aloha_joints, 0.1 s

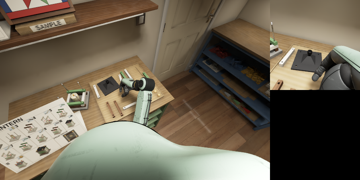R joints 31 7 120 39 -100 -9, 530 -75 129, -1 42 -91, 100 5 1, 12, tips 20 34 149, 20 78 150, 8 52 90, -13 49 80. Torso joints 688. Base. Camera 97 -23 806, 52 -18 -83, -33 -95 0
[0.536, 0.121, 2.091, 0.679, -1.739, -0.154, 0.11, 0.020, 0.034, 0.149, 0.020, 0.078, 0.150, 0.008, 0.052, 0.090, -0.013, 0.049, 0.080, 0.688, 0.000, 0.000, 0.000]

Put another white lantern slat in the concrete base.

[0.664, 0.131, 2.027, 0.741, -1.799, -0.299, 0.11, 0.019, 0.034, 0.149, 0.021, 0.079, 0.150, 0.008, 0.052, 0.090, -0.014, 0.049, 0.080, 0.688, 0.000, 0.000, 0.000]
